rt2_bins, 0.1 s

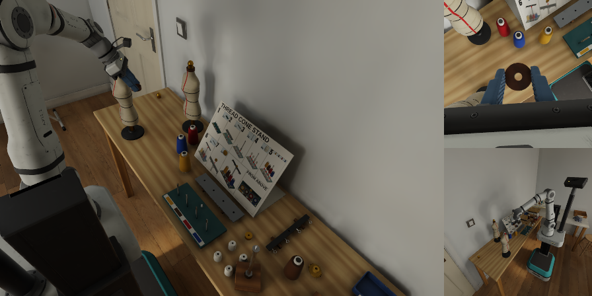R 349 -375 377, -23 -44 -87, -88 48 0, 35. Base. Camera -548 -70 919, 55 -47 -69, -61 -79 5

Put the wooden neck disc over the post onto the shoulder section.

0 146 133 130 128 127 121 196 128 128 128
